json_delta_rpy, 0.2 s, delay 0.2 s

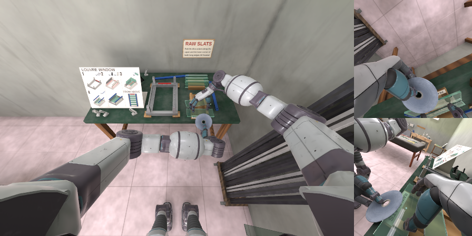R 682 -172 50, -21 0 -98, -11 99 3, 88, tips 21 3 153, 34 111 155, 10 111 153. L 562 -197 -14, 100 2 -8, 8 9 99, 2, tips 19 -43 154, 35 -67 154, 11 -64 154. Base. Head 0 54. Camera 110 0 728, 58 0 -81, 0 -100 0

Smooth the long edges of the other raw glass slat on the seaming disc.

{"right": {"grip": 0.72}, "left": {"position": {"x": -0.4, "y": 48.1, "z": 0.3}, "grip": 0.00}}
